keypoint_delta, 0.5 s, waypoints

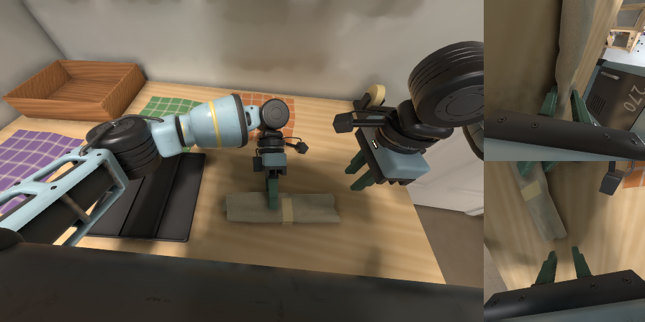R 240 318 180, 0 100 0, 6 0 100, 30. L 73 405 159, 2 61 -79, 1 -79 -61, 26. Base. Head 5 55. Camera 430, 0 82 57, 100 0 0

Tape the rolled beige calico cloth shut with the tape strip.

R496500517497499500501500499 L500492498500502498499512511 B500500500
